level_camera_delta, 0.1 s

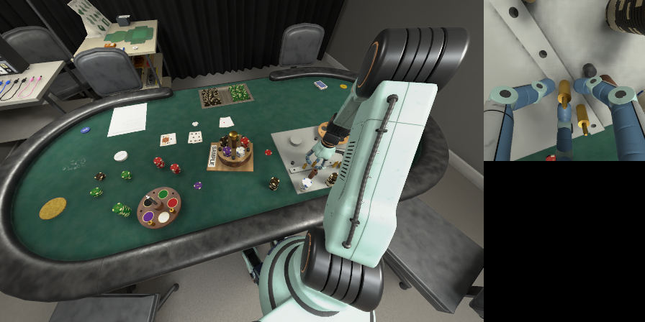R 362 668 443, 0 100 -1, -75 0 -66, 27, tips 0 -22 147, 19 10 147, -19 11 147. Base. Camera 1477, 0 83 56, 100 0 0

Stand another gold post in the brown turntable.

R500500500500500500491t500503499i496498499m504498499 B500500500
